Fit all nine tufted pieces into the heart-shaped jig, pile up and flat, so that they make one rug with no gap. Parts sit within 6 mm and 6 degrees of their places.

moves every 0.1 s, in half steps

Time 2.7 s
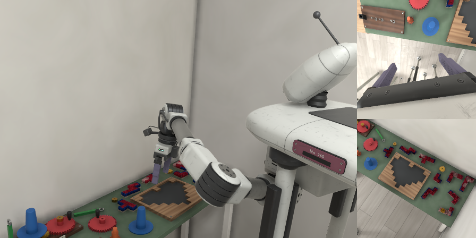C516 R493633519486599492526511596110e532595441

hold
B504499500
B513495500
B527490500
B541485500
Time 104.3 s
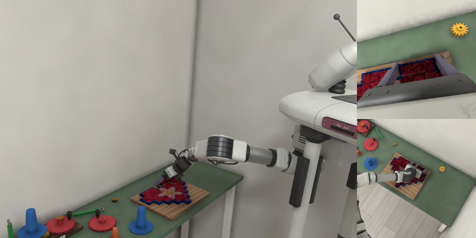C516 R493693630446574540561500580091e545607530

R499512498
hold
R500502500
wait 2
R500500500500500500510
R500500500500500500506
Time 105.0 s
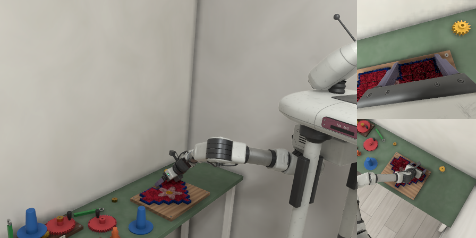C516 R493695630446574540561500580091e545608530

hold
hold
R500498500
R500494500e501492502
R500484500e504480503
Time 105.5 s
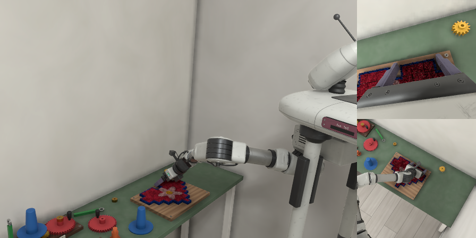C516 R493694630446574540561500580097e545608530

R500468500e507468501
R505450497500498500514e511460494
R511436492503494501500e515456485
R527428483504488503500e516476465
R545428474502482504500e516488453
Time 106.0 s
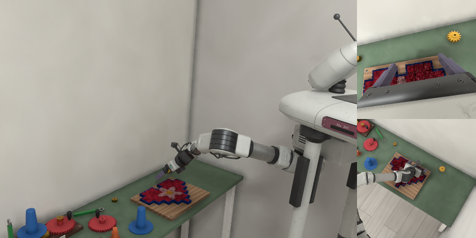C516 R496682628444573539557500582110e548599527

R560426464503476505500e515502447
R573426458505470509500e516494458
R577430453506466511500e512504462
R579436452503466510500e509496479
R570452457502470508500e508486494
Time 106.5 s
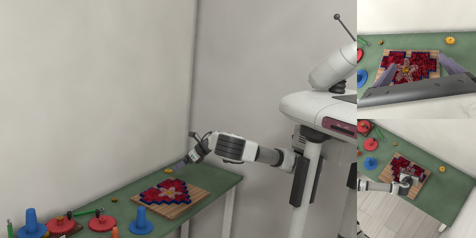C516 R514664618431568526535500594110e552599516

R558468465502474508500e502490504
R540484477501482506500e494510505
R523496488499490503500e490524503
R511500494500494500500e492524502
Re496512502
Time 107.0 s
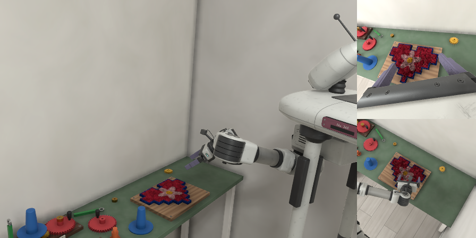C516 R523659612425564516521500598110e551601516

R500500500500500500500
hold
hold
hold
hold
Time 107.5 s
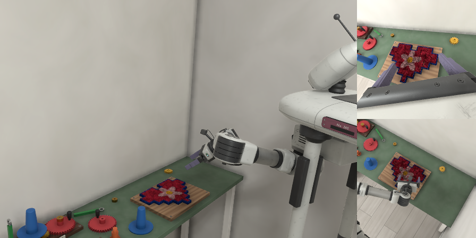C516 R523659612425564516521500598110e551601516

hold
hold
hold
hold
hold
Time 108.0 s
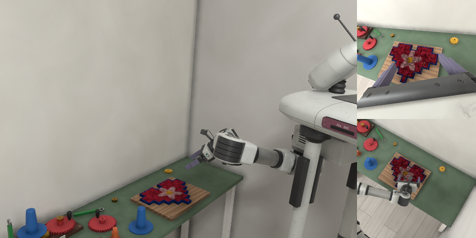C516 R523659612425564516521500598110e551601516

done
